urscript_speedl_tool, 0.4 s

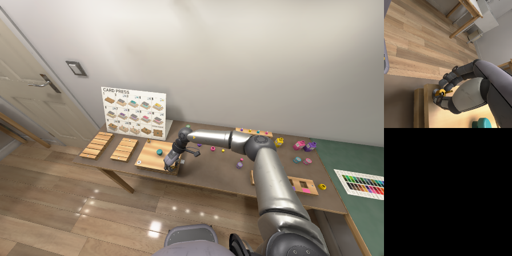R -95 623 280, 0 100 -1, -78 -1 -63, 16, tips 12 25 104, 20 53 105, 5 54 105, -8 34 55. Base. Head -5 49. Camera 1494, 0 75 66, 100 0 0

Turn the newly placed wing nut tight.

speedl(in_tool([0.000, -0.003, -0.019, 0.01, -0.01, -0.67]), a=5)
rq_move(194)
set_thumb([0.002, -0.009, 0.001])
set_index([0.000, 0.006, 0.001])
set_middle([0.000, 0.005, 0.000])
set_ring([0.000, 0.000, 0.000])
set_base([0.000, 0.000, 0.000])
set_head([0.00, 0.00])
